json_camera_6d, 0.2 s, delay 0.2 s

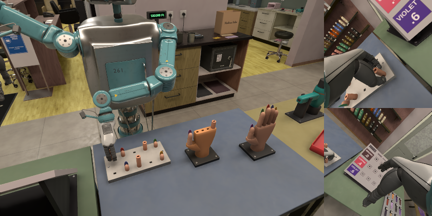R -485 -60 594, 1 83 56, 36 51 -78, 96, tips 15 -12 123, 21 106 124, 4 106 125. L -208 187 783, 1 83 56, -36 -52 78, 28, tips 15 -25 124, 21 -68 125, 4 -68 126. Base. Camera 1431, -1 -83 -56
{"right": {"position": [-0.485, -0.060, 0.594], "rotation": [0.931, -0.211, 0.297, 0.364, 0.514, -0.777], "gripper": 0.096, "thumb": [0.015, -0.012, 0.123], "index": [0.021, 0.106, 0.124], "middle": [0.004, 0.106, 0.125]}, "left": {"position": [-0.208, 0.187, 0.783], "rotation": [-0.931, 0.212, -0.296, -0.364, -0.516, 0.775], "gripper": 0.028, "thumb": [0.015, -0.025, 0.124], "index": [0.021, -0.068, 0.125], "middle": [0.004, -0.068, 0.126]}, "base": [0.000, 0.000, 0.000]}

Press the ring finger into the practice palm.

{"right": {"position": [-0.485, -0.060, 0.594], "rotation": [0.931, -0.211, 0.297, 0.364, 0.514, -0.777], "gripper": 0.096, "thumb": [0.015, -0.012, 0.123], "index": [0.021, 0.106, 0.124], "middle": [0.004, 0.106, 0.125]}, "left": {"position": [-0.208, 0.187, 0.783], "rotation": [-0.931, 0.212, -0.296, -0.364, -0.516, 0.775], "gripper": 0.018, "thumb": [0.015, -0.031, 0.124], "index": [0.021, -0.065, 0.126], "middle": [0.004, -0.062, 0.125]}, "base": [0.000, 0.000, 0.000]}
